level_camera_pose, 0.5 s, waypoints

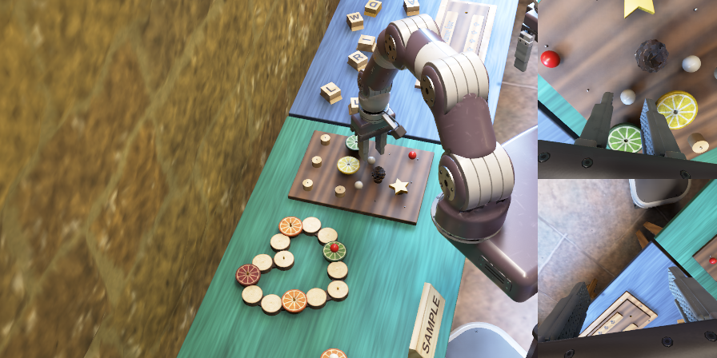R 526 1098 1295, 0 100 0, -83 0 -56, 94. L 160 1321 1233, 0 100 -1, -91 0 -41, 35. Base. Camera 1376, -5 75 66, 100 7 0
R632774574500600500417500444094 L540830558500600499409500459035 B500500500

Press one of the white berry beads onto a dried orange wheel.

L540834558500600499409500459035
